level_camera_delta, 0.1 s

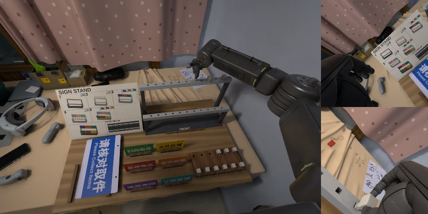R 175 459 593, 11 99 1, -13 0 99, 7, tips 13 26 104, 13 53 105, 6 38 52, -9 35 47, -18 35 43. L -411 239 80, 0 100 0, 14 0 -99, 81, tips 13 10 103, 18 -89 104, 3 -90 105, -11 -90 102, -24 -88 86. Base. Head -8 50. Camera 821, 0 77 64, 100 0 0

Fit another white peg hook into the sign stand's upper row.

R499504500500500500493t501512496i502489497m500500500r500500500l500500500 L500500500500500500500 B500500500
